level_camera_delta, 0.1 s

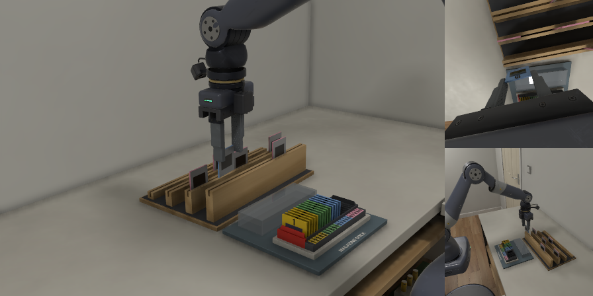R 2 311 876, 0 100 1, 57 0 82, 49. Base. Camera 458, -1 33 94, 100 3 0

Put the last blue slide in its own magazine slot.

R521492496500482500495
